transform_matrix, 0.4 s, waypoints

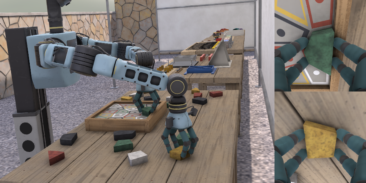R 549 -473 26, 0 0 -100, 69 -72 0, 44, tips 19 -29 131, 19 31 131, -19 30 131, -19 -29 131. L 440 -78 69, 0 1 -100, 96 -28 -1, 35, tips 19 26 131, 19 -26 131, -19 -26 131, -19 26 131. Base. Camera 476 -1552 464, -5 98 -21, 100 4 -7
right matrix: 0.722 0.692 0.002 0.549 0.692 -0.722 0.000 -0.473 0.002 0.001 -1.000 0.026; gripper: 0.044; thumb: 0.019 -0.029 0.131; index: 0.019 0.031 0.131; middle: -0.019 0.030 0.131; ring: -0.019 -0.029 0.131
left matrix: 0.280 0.960 -0.005 0.440 0.960 -0.280 0.008 -0.078 0.006 -0.007 -1.000 0.069; gripper: 0.035; thumb: 0.019 0.026 0.131; index: 0.019 -0.026 0.131; middle: -0.019 -0.026 0.131; ring: -0.019 0.026 0.131
base: 0.000 0.000 0.000

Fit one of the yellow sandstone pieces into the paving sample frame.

right matrix: 0.728 0.686 -0.004 0.549 0.686 -0.728 0.001 -0.473 -0.002 -0.003 -1.000 0.051; gripper: 0.029; thumb: 0.019 -0.022 0.130; index: 0.019 0.020 0.129; middle: -0.019 0.019 0.129; ring: -0.019 -0.019 0.129
left matrix: 0.280 0.960 -0.005 0.440 0.960 -0.280 0.008 -0.078 0.006 -0.007 -1.000 0.073; gripper: 0.033; thumb: 0.019 0.025 0.131; index: 0.019 -0.027 0.131; middle: -0.019 -0.027 0.131; ring: -0.019 0.025 0.131
